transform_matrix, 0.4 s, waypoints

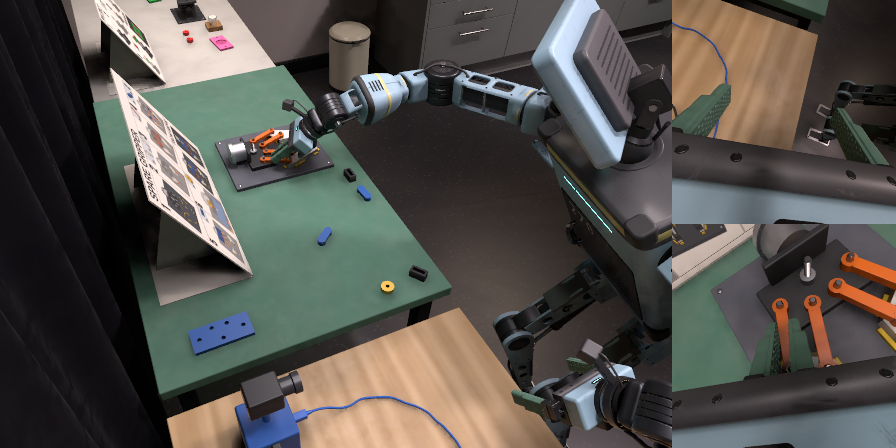R 723 -526 43, 70 -17 -70, -23 -97 0, 12. L 414 307 160, 18 -68 -71, -97 -26 0, 110. Base. Camera 861 646 938, -18 -69 -70, -97 24 1
right matrix: 0.676 -0.235 0.698 0.723 -0.163 -0.972 -0.169 -0.526 0.718 0.000 -0.696 0.043; gripper: 0.012
left matrix: 0.186 -0.966 0.180 0.414 -0.685 -0.258 -0.681 0.307 0.704 0.004 -0.710 0.160; gripper: 0.110
base: 0.000 0.000 0.000

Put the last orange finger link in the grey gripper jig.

right matrix: 0.677 -0.235 0.697 0.723 -0.163 -0.972 -0.169 -0.526 0.717 0.001 -0.697 0.043; gripper: 0.027
left matrix: 0.186 -0.966 0.179 0.414 -0.685 -0.258 -0.681 0.307 0.704 0.004 -0.710 0.160
